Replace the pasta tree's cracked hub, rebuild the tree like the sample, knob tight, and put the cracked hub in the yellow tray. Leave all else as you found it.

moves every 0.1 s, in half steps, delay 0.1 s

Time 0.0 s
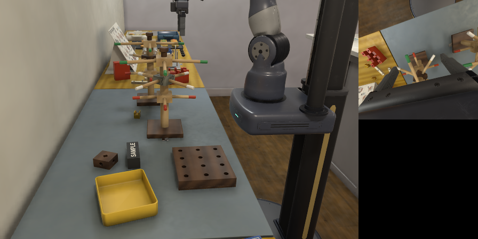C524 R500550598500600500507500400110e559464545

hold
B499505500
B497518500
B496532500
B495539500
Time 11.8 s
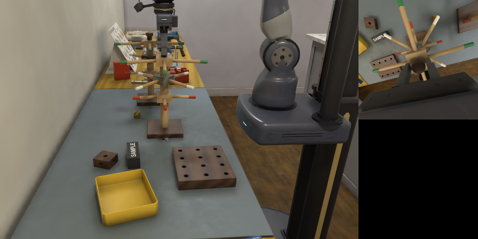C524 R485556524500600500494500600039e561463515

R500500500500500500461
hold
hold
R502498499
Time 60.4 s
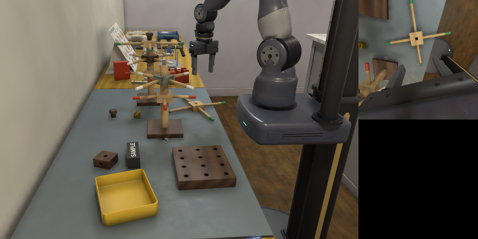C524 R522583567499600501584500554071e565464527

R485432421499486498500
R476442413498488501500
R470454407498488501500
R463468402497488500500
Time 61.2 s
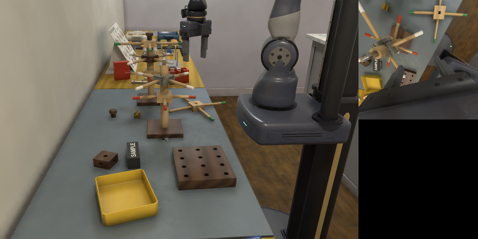C524 R511563529500600501572500570077e582462513

R443518405497486500500
R441526406498486501500
R441530409498488501500
R441534412498488501500
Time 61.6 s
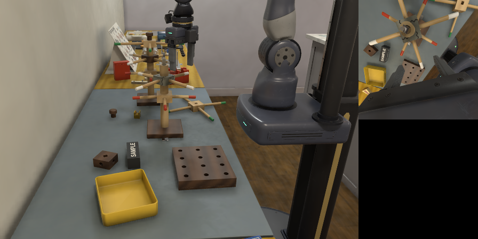C524 R499566509500600501564499576077e570462513

R439540413498488501500
R438544419497486500500
R437548420497486500500
R435552424498488501500
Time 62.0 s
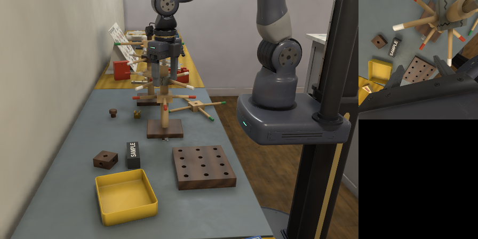C524 R486573491500600500557499582077e552466507

R434558427498488501500
R435560434498486501500
R433564438498486501500
R433566445498488501500
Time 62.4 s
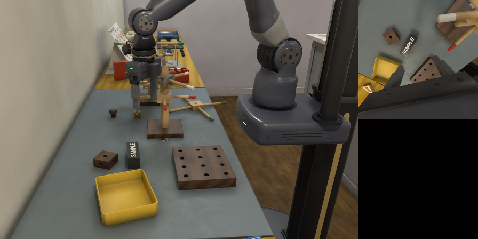C524 R471585475501600500548500588077e534475497

R432570451498488501500
R430574460501488502500
R430578470501488502500
R434578485498486501500
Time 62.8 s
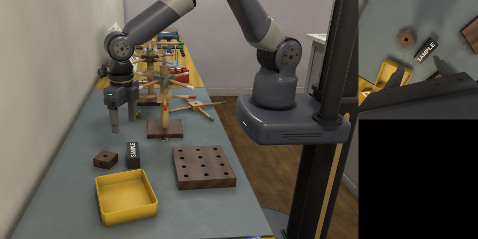C524 R456599465501600501540499592077e518490489

R438576502498488501500
R459562509498492501500
R479544509
R492522506
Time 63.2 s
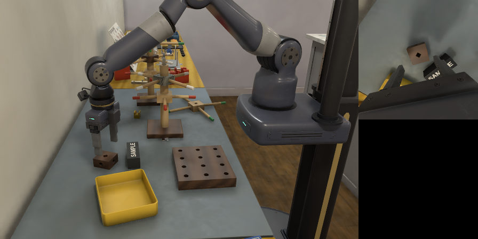C524 R443615463501600500532499595077e506505486

hold
hold
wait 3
R502498503
hold
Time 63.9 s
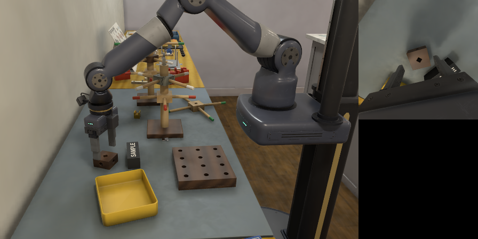C524 R442618464500600500532500595077e505507486

hold
hold
R501516504
R499534506
R499540506
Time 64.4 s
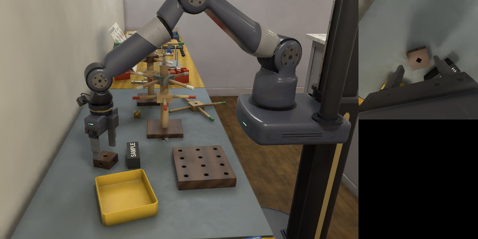C524 R442619464500600500532500595077e505508486

R500534503
R501518502
hold
hold
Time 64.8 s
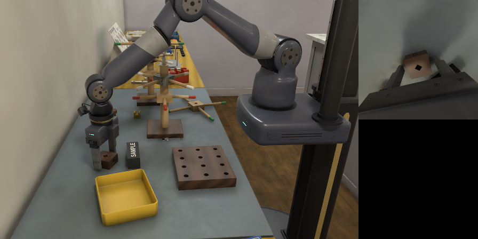C524 R442627465500600500532500595077e502513486

R501498502500500500460
R501498502500500500460
R501498502500500500460
R501498502500500500460
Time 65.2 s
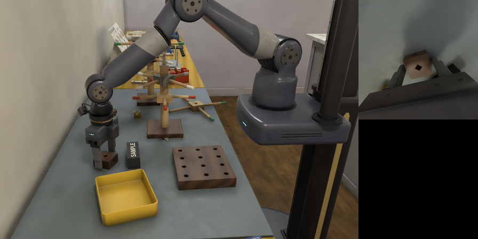C524 R442626465500600500532500595065e502513486

R501498502500500500460
R501498502500500500490
R501498502500500500490
R501498502500500500490
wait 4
R501474502
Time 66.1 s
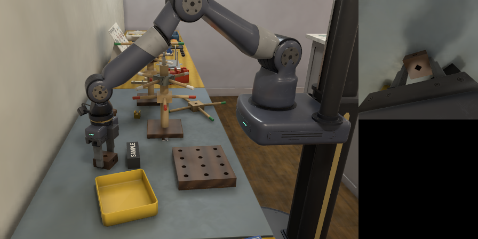C524 R442626465501600500532500595053e502513486

R502448503
R504422505500504503500
R507406510500508500500
R513394518500510500500
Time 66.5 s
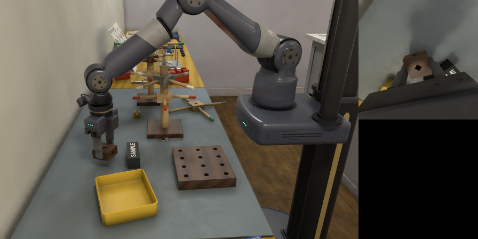C524 R442617465500600500533500594053e505506487

R519394525500512500500
R524394535500512500500
R529398541499510498500
R533402547499510498500
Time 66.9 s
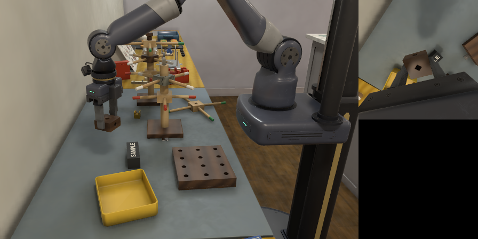C524 R446594470499600500541500591053e515492492

R538406554502512499500
R540412560502512499500
R543416563500510500500
R546420568500510500500
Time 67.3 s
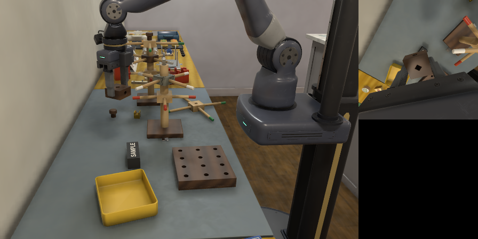C524 R454574481500600500548500588053e528479500

R550424570502510499500
R550430572502510499500
R552436576500510500500
R555440579499510498500
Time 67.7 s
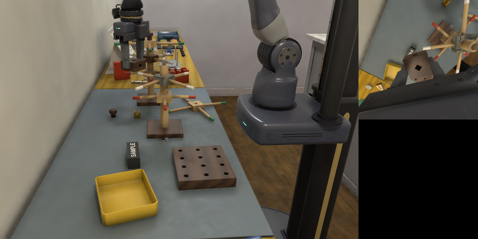C524 R464557496500600500555500584053e543469508

R557446582500510497500
R558456586502512499500
R558466586500512500500
R550490572500508500500
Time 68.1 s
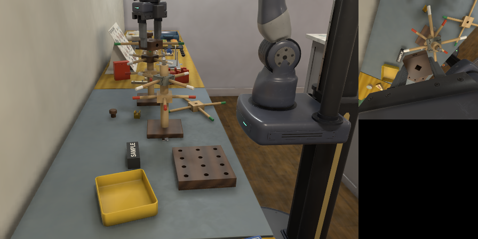C524 R477546513500600500561500579053e558464513

R537512552502506499500
R519530528502504499500
R506534511
R501522502
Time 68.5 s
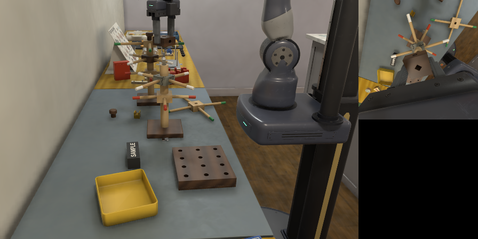C524 R485547524500600500565500576053e565463515

R500508500
R500500500
hold
hold
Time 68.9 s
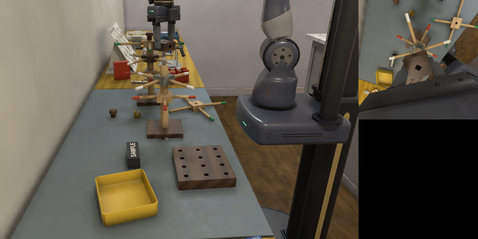C524 R485550524500600500565500576053e564463515

hold
R500500500
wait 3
R500510500
R500518500
R500522500
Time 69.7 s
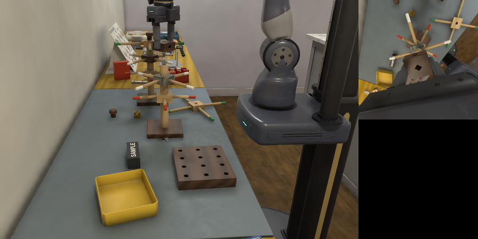C524 R485551524500600500565500576053e563463515

R503522500
R501522502
R501522502
R500526500
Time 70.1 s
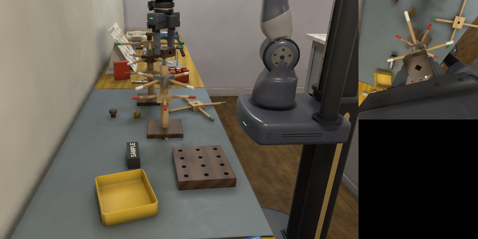C524 R485556524500600500565500576053e561463516

R500530500
R502528499
R503522500
hold
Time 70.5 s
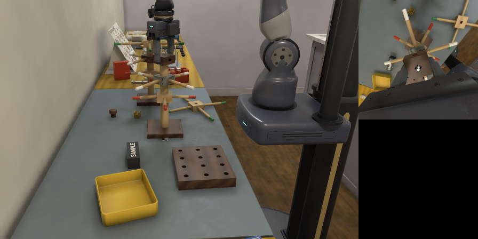C524 R485562524500600500565500576053e559464516

hold
R502502499
R500500500500500500518
hold
hold
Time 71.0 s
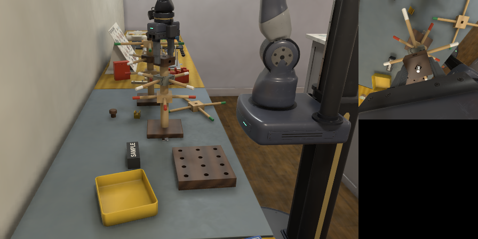C524 R485563524500600500565500576056e558464516

R503498500
hold
hold
hold
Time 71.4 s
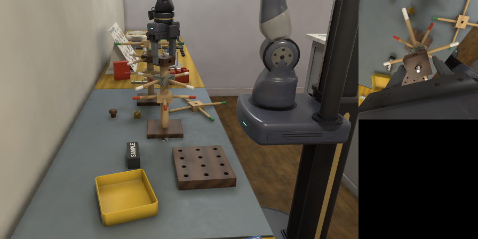C524 R485563524500600500565500576071e558464516

R481500517
R461500535
R447500546
R443502548501500502460
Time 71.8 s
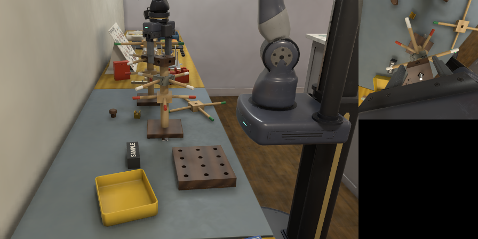C524 R480563529500600500565500576071e554465517

R453520541501500502460
R466540531500500500460
R482556516
R494562505
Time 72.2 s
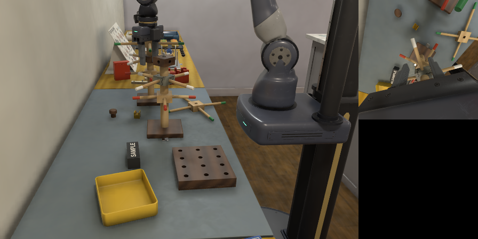C524 R470569537500600500565500576046e543469521

R502558499
R503546500
R503526500
hold
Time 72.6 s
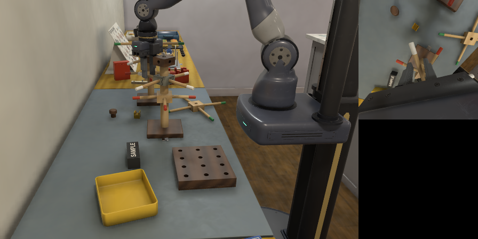C524 R470581537500600500565500576029e537473523

hold
hold
R500498500
R498498501500500500471
hold
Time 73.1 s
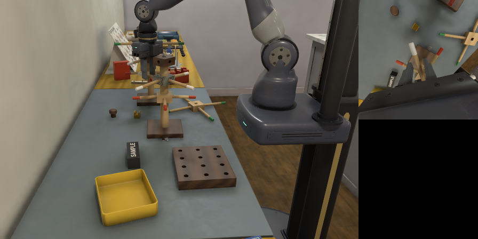C524 R470581537500600500565500576029e536473523

R501498502
hold
hold
hold
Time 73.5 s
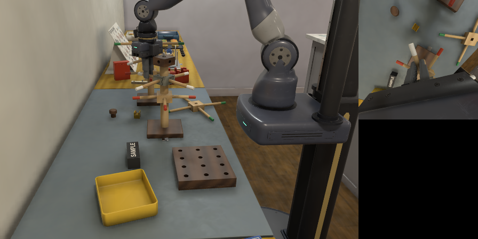C524 R470581537500600500565500576009e536473523

R501498502
R492500509
R482500516
R474500522
R465494529
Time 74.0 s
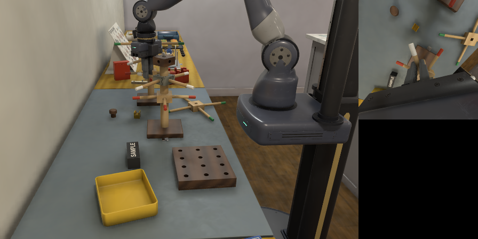C524 R469581538502600499565499576009e535474523

R458474534503500508500
R474456525
R493438508502500503500
R503434498502500503500
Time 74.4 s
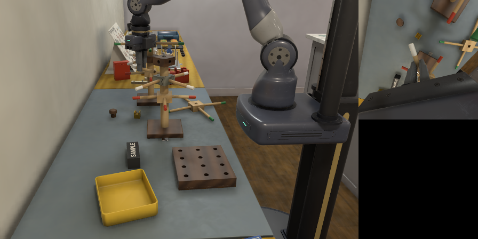C524 R463575544499600500565500576009e534474525

R511444492502500503500
R516460488
R518480487
R516494488
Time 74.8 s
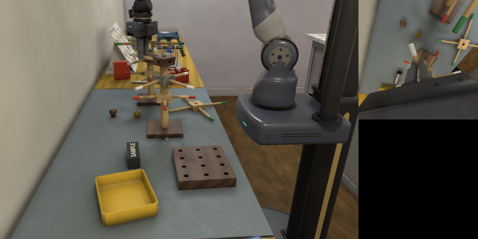C524 R465564541497600502565500576009e541471523

R514498489
R511498492
R509500496
hold
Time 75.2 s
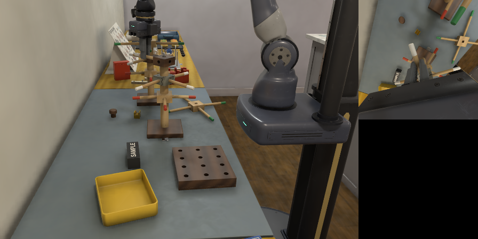C524 R468564539497600502565500576009e543469521

hold
hold
R505498496
R511498492
R514498489
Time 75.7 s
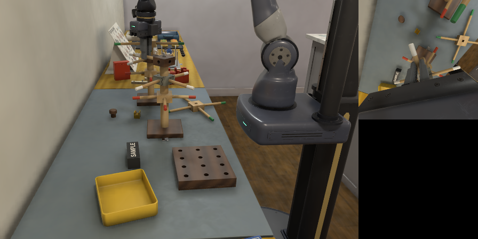C524 R468564539497600502565500576009e544469521

R513500490
hold
hold
R503500500500500500519
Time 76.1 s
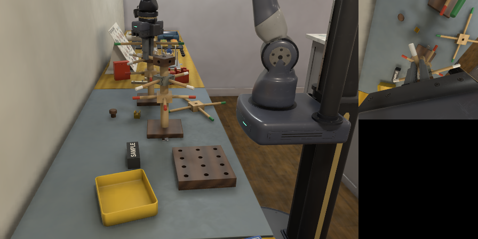C524 R470564537497600502565500576009e546468520

hold
R500498500
hold
hold
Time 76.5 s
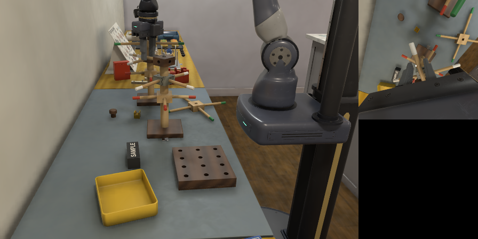C524 R470564537497600502565500576028e546468520

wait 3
R502482503500502500500
R504468505500508500500
R511468512500520500500
R518480517499532498500
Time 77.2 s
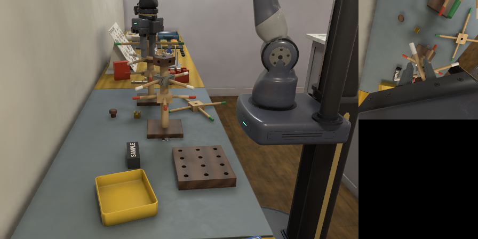C524 R470560537497600502567500574028e547468520

R521488517499536498500
R522492516500538500500
R524496515500538500500
R524498515500538500500
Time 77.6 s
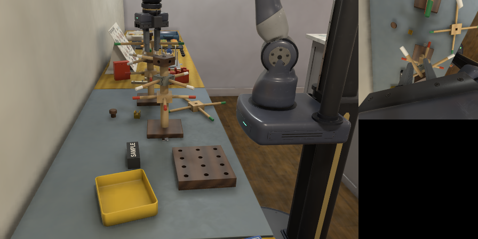C524 R474557541498600502584500554028e551467520

R524498512499538498500
R526498511497538500500
R526498508498538501500
R528500507500536500500
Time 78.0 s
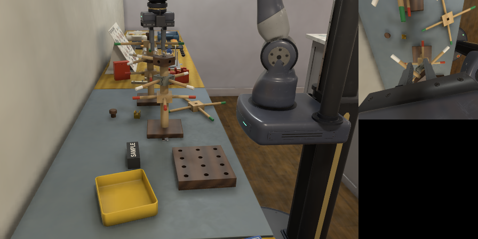C524 R479557543499600502596500528028e554465521

R526500505500536500500
R527500502499538498500
R527500499499538498500
R527502499500536500500
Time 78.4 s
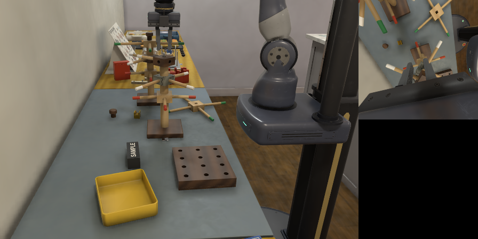C524 R485557544500600502600500500028e558464520

R526508498498536501500
R526516495497538500500
R525526493500538500500
R524532492500536500500
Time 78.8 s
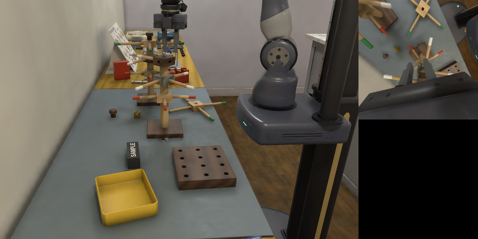C524 R491559543500600501596500472028e562463519

R524542489498536501500
R524550489498536501500
R523558487500536500500
R519560488500532500500
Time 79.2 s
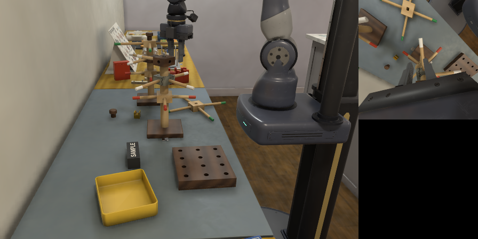C524 R496568541500600500584500446028e563463519

R511554492498518501500
R503544498
R500524500500500500500
hold
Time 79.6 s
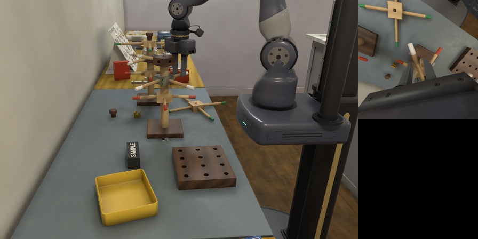C524 R498580539499600500575500434028e558464520

hold
hold
R500498503500498500500
R500498503500496500472
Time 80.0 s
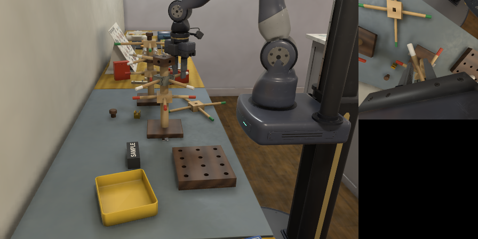C524 R498581539500600500576500435028e557465520

hold
hold
hold
hold
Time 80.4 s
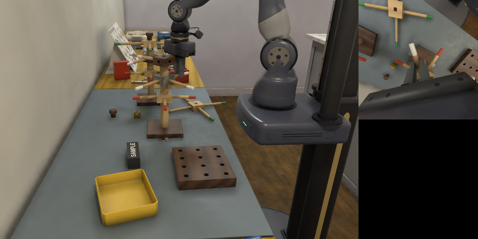C524 R498581539500600500577500436010e557465521

hold
R502500503
R508500511
R517500519
R523500527
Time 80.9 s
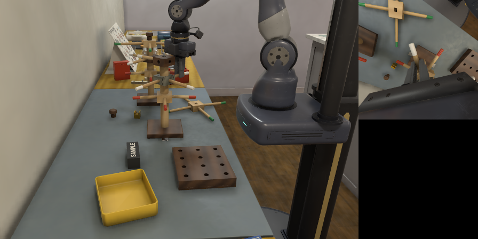C524 R499581540500600500577500436009e557465521

R522496526
R519476521502500499500
R515454516503502498500
R509438508503502498500
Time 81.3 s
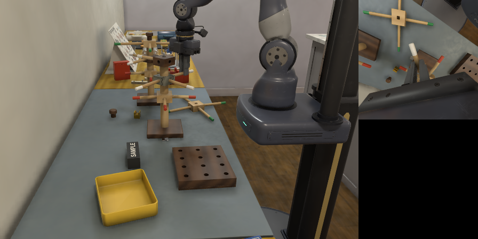C524 R503579545500600500577500436009e561464521

R500436500
R493446490503500498500
R488462484
R487480482
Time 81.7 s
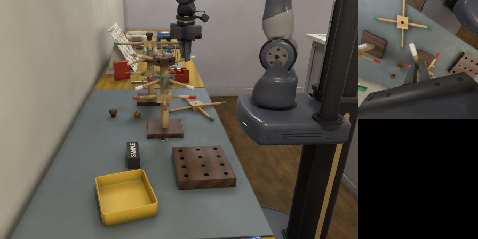C524 R504566545501600503576501435009e569462518

R490494487
R492500489
R490500490
R494500495
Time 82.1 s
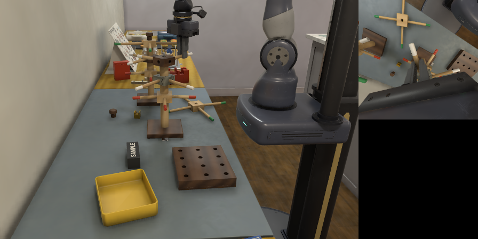C524 R501564542502600503576501435009e569462517

R496500495
hold
hold
hold
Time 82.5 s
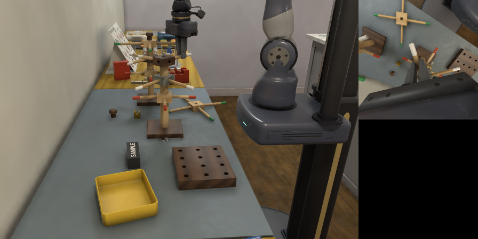C524 R500564541502600503576501435009e568462517

R496498495
R493498490
R490500487
R492500489
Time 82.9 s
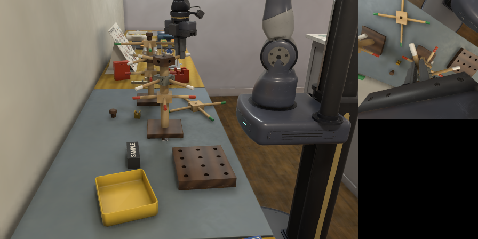C524 R499564540502600503576501435009e567462517

R495500494
hold
hold
R500500500500500500519
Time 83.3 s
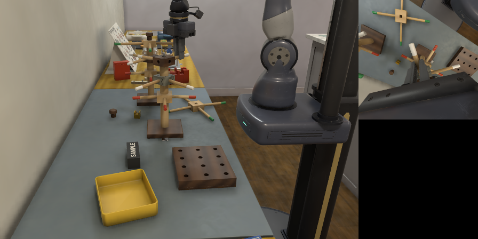C524 R498564539502600503576501435009e567463517

hold
hold
hold
hold
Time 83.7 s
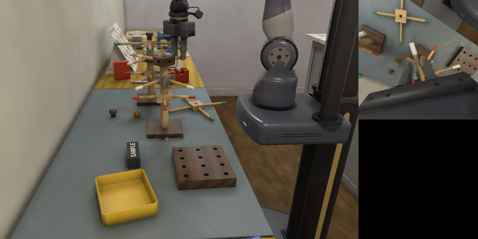C524 R498564539502600503576501435028e567463517

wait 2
R503482500500502500500
R506468498498508501500
R511470492498520501500
R516480485499530498500
